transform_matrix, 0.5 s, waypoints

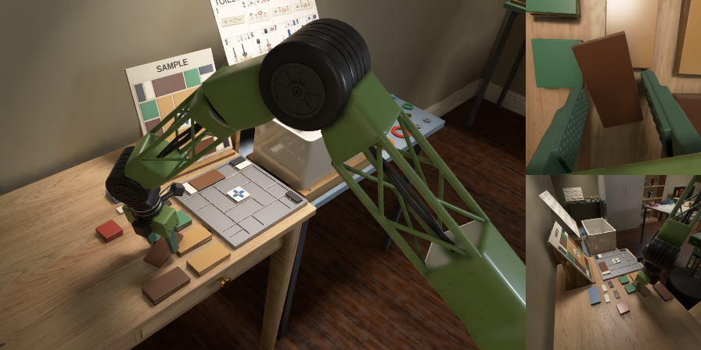R 898 150 29, -1 -26 -97, -97 -22 7, 53. Base. Camera 242 667 890, 48 -63 -61, -74 -66 10
matrix: 0.236 -0.972 -0.014 0.898 -0.939 -0.225 -0.261 0.150 0.250 0.075 -0.965 0.029; gripper: 0.053
base: 0.000 0.000 0.000

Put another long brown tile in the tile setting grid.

matrix: 0.236 -0.972 -0.012 0.899 -0.939 -0.225 -0.260 0.150 0.250 0.072 -0.965 0.022; gripper: 0.036
